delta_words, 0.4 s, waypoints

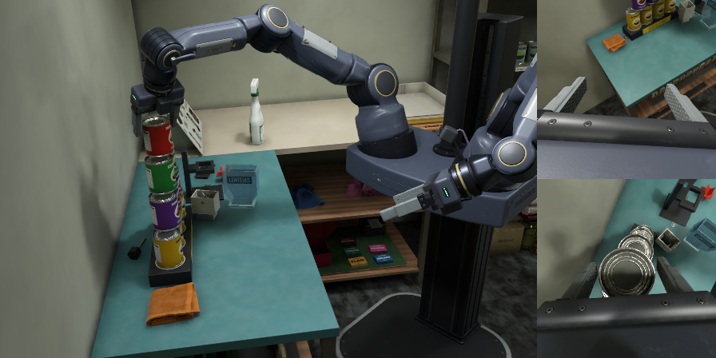R -290 417 1157, -26 89 37, 81 0 58, 83. L 218 483 841, -83 51 24, 41 24 88, 110. Base. Camera 766, -2 44 90, 100 4 0

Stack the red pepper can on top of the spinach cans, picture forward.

R right 27 up 55 away 3 tipaway 2 ccw 4 tipleft 2 L right 0 tipaway 0 B500500500
